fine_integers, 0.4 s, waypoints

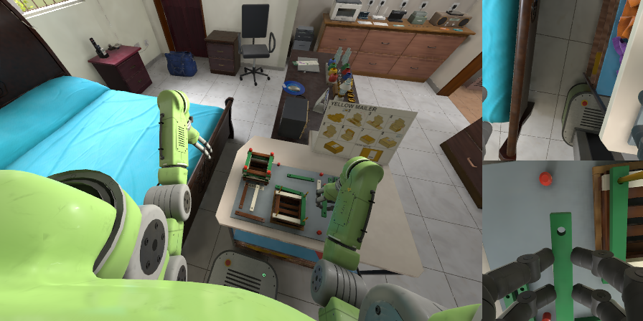R 432 -251 125, 1 0 -100, 5 100 0, 11, tips 18 -13 146, 18 14 146, -18 15 145, -18 -13 145. L 470 347 214, 0 0 -100, 18 -98 0, 126, tips 18 74 147, 18 -74 147, -18 -74 147, -18 74 147. Base. Camera 103 20 776, 56 16 -81, 27 -96 0
43222,-25087,12531,848,31334,-69,1117,1829,-1329,14585,1842,1388,14581,-1842,1451,14542,-1842,-1290,14546,47044,34661,21411,31279,2886,-8,12610,1842,7401,14657,1842,-7408,14653,-1842,-7408,14653,-1842,7409,14653,0,0,0

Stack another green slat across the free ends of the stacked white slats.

40297,-12594,16289,-38,31388,39,0,1831,50,13973,1842,-707,13582,-1842,-359,13785,-1842,762,13562,47028,34691,21407,31272,2885,-10,12610,1842,7401,14657,1842,-7410,14652,-1842,-7410,14653,-1842,7409,14653,3,3,0
